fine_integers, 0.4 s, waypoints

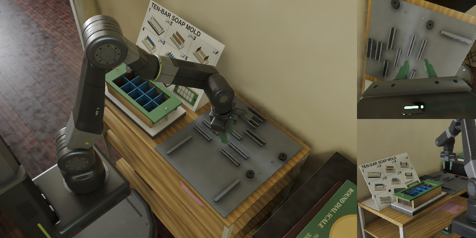R 494 -278 845, 16 -14 -98, -91 -40 -9, 40. Base. Camera -101 -710 1824, 41 47 -78, 75 -66 0
49412,-27776,84505,25807,-17119,3285,3960,0,0,0

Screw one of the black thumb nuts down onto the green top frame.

49563,-40613,78294,27108,-15889,27,3960,2,-1,0
